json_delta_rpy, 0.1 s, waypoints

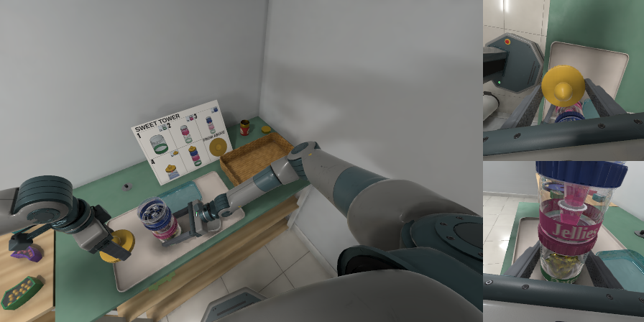R 484 152 848, 8 93 -37, 100 -8 0, 82. L 420 251 1015, 0 0 -100, 87 49 1, 88. Camera 129 -26 1581, 61 -23 -75, -36 -93 0

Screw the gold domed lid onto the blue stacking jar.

{"right": {"position": {"x": -0.1, "y": -0.9, "z": 0.2}, "rotation": {"roll": -0.1, "pitch": 0.2, "yaw": 0.0}, "grip": 0.56}, "left": {"position": {"x": 9.1, "y": -21.9, "z": 47.0}, "rotation": {"roll": 0.0, "pitch": 0.1, "yaw": 17.5}, "grip": 0.61}}
